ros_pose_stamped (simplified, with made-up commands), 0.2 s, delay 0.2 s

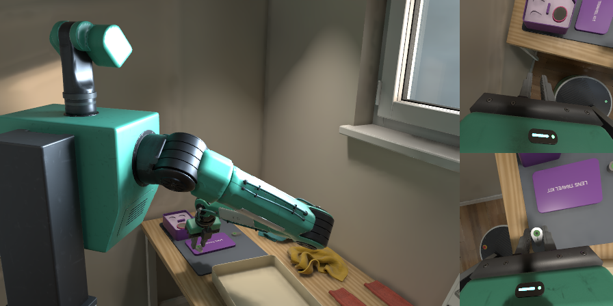R 446 -143 86, 28 29 -91, 70 -71 -1, 25. L 475 157 188, 41 -8 -91, -63 -74 -22, 18. Base. Camera -774 -633 812, 92 28 -28, 30 -95 2
right_pose: {position: {x: 0.4462, y: -0.1432, z: 0.0858}, orientation: {x: -0.905, y: -0.371, z: -0.191, w: 0.083}}
right_gripper: {position: 0.0252}
left_pose: {position: {x: 0.4748, y: 0.1569, z: 0.1875}, orientation: {x: -0.909, y: 0.357, z: -0.213, w: 0.039}}
left_gripper: {position: 0.0180}
base: {forward: 0.0000, left: 0.0000, turn_left: 0.000}

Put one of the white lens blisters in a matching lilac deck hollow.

right_pose: {position: {x: 0.5246, y: -0.0724, z: 0.0983}, orientation: {x: -0.903, y: -0.376, z: -0.193, w: 0.083}}
right_gripper: {position: 0.0238}
left_pose: {position: {x: 0.4760, y: 0.1577, z: 0.1870}, orientation: {x: -0.909, y: 0.357, z: -0.213, w: 0.038}}
